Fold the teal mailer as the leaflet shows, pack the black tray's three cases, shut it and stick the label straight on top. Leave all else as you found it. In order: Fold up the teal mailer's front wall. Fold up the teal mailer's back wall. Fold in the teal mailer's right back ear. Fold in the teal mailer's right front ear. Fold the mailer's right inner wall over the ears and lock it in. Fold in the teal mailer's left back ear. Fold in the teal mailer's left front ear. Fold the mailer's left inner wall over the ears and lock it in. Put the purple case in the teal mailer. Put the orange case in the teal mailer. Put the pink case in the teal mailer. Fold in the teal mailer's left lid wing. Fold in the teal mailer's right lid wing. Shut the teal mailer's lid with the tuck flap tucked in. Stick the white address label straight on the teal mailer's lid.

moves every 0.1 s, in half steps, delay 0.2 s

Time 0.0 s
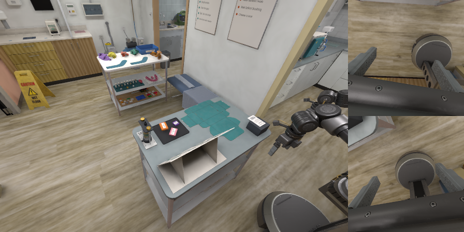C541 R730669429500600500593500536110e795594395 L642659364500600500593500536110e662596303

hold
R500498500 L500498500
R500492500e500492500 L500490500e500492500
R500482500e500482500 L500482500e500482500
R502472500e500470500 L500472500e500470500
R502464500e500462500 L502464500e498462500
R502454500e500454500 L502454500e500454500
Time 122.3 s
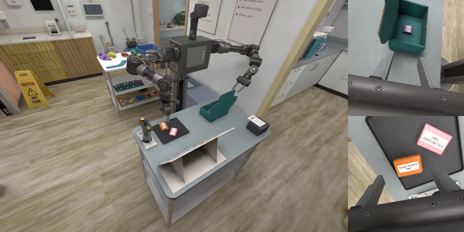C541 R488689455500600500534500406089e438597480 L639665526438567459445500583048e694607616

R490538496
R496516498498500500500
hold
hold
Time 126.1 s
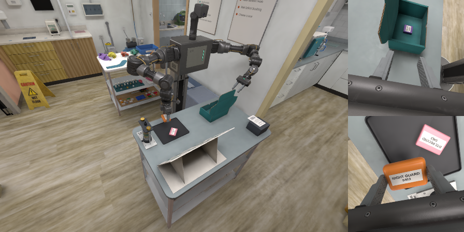C541 R493684456499600499535500406077e442595478 L639664526438567459445500583048e694607616

R607500541500492500500e589484459
R614498544500490498500e599482461
R614498544500490498500
R616500544500490498500
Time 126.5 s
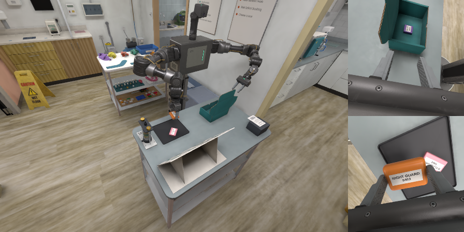C541 R511684463499600500539500408077e458593470 L639665525438567459445500583048e694607616

R614500544502492500500e619486476
R614500544502492500500e628470486
R611498542500490500500
R611498542500490500500
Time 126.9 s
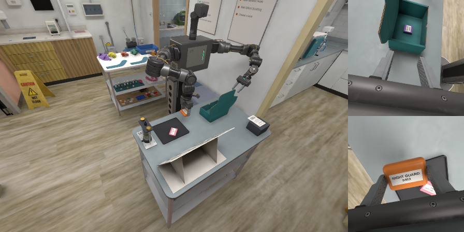C541 R530684470500600500545500410077e474592466 L639665525438567459445500583048e694607616

R612498544500490500500
R611498542500492498500
R609498542500492498500e615496520
R605498541500492500500
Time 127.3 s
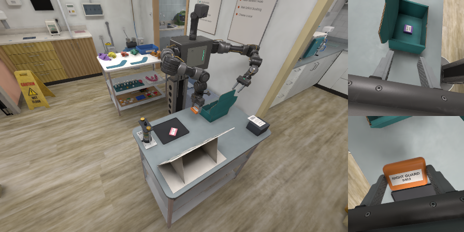C541 R552683479499600500550500413077e499589465 L640665526438567459445500583048e694607616

R599500539500492500500
R587506533
R571518528
R547540516
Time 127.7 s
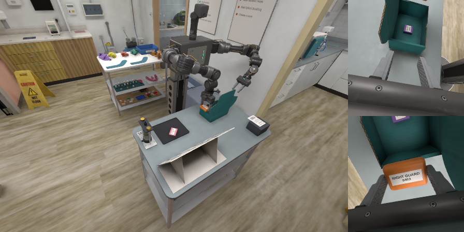C541 R574683487499600500555501417077e524589471 L640665526438567459445500583048e694607616

R526564511
R512582504
R504588502
R500576500
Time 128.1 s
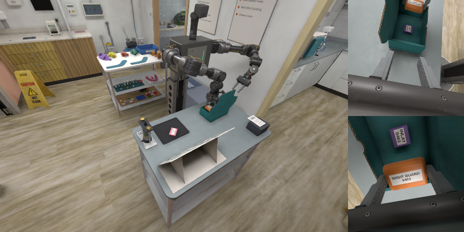C541 R583692491499600500555501417077e532598474 L640665526438567459445500583048e694607616

R498556500
R498534500
R498522500500500500510
R500510500500500500508
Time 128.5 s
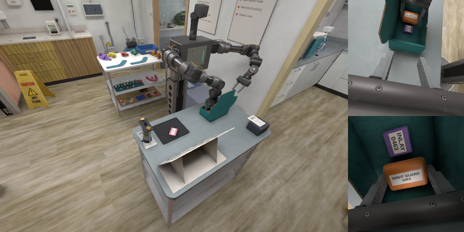C541 R583706491499600500555501417077e533607474 L640665525438567459445500583048e694607616

hold
hold
hold
hold
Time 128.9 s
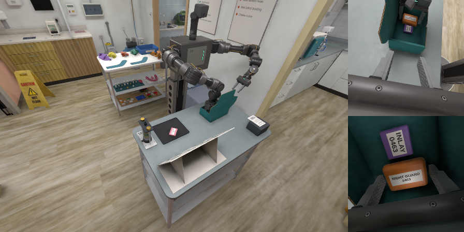C541 R583708491499600500555501417085e533608474 L640665526438567459445500583048e694607616

R500462500
R500426500
R498402498
R490406496500500500509
R469424481
